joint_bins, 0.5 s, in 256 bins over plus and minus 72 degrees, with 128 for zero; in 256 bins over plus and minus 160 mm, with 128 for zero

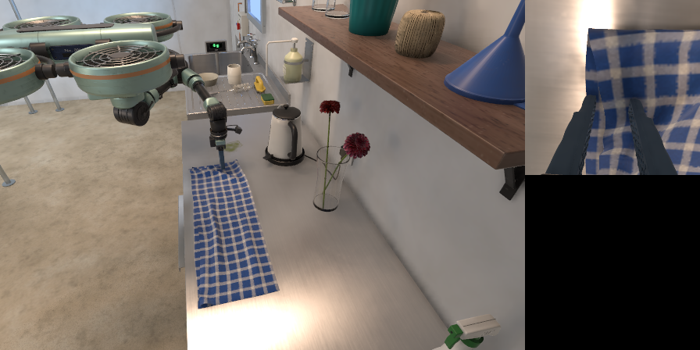R joints -57 103 100 129 86 73 -70, 370 -34 19, 0 -1 -100, 0 -100 1, 33. Torso joints 562. Camera 310 -1120 784, 17 77 -61, 98 -22 -1

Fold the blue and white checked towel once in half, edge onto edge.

130 127 130 127 130 127 127 73 128
